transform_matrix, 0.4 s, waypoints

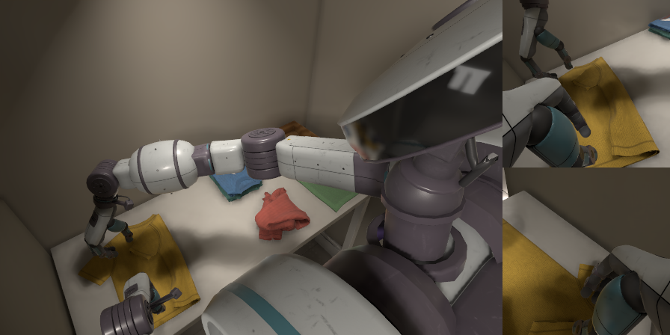R 700 261 861, -1 -28 -96, -5 96 -28, 38, tips 22 29 153, 30 88 154, 6 88 155. L 465 249 850, 0 -21 -98, -100 1 0, 6, tips 21 -39 153, 23 -77 155, 9 -54 93. Base. Camera 1 269 1701, 58 -45 -68, -62 -78 -2
right matrix: -0.999 -0.050 -0.012 0.700 -0.045 0.960 -0.277 0.261 0.025 -0.276 -0.961 0.861; gripper: 0.038; thumb: 0.022 0.029 0.153; index: 0.030 0.088 0.154; middle: 0.006 0.088 0.155
left matrix: -0.013 -1.000 -0.002 0.465 -0.978 0.013 -0.209 0.249 0.209 -0.001 -0.978 0.850; gripper: 0.006; thumb: 0.021 -0.039 0.153; index: 0.023 -0.077 0.155; middle: 0.009 -0.054 0.093
base: 0.000 0.000 0.000

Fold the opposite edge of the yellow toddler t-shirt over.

right matrix: -1.000 0.022 -0.010 0.716 0.023 0.997 -0.078 0.317 0.008 -0.078 -0.997 0.855; gripper: 0.032; thumb: 0.022 0.030 0.153; index: 0.030 0.085 0.155; middle: 0.006 0.085 0.154
left matrix: 0.024 -1.000 0.013 0.473 -0.997 -0.025 -0.070 0.307 0.070 -0.012 -0.997 0.844; gripper: 0.019; thumb: 0.021 -0.030 0.153; index: 0.022 -0.086 0.155; middle: 0.009 -0.055 0.093
